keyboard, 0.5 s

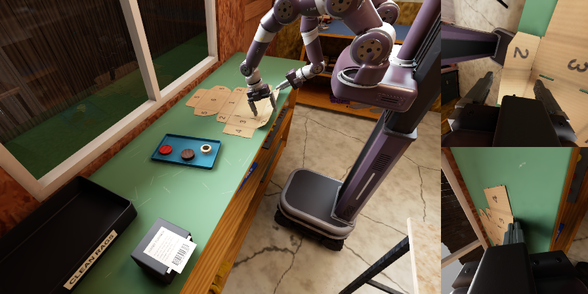R 305 613 1130, -72 64 26, 60 76 -23, 2. L 192 601 891, 38 91 -16, -86 42 30, 90. Base. Camera 648, -3 68 73, 100 4 0

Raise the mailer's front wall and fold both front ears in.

R> a1 r2 k1 l3 L> a37 r48 s42 i8 j17
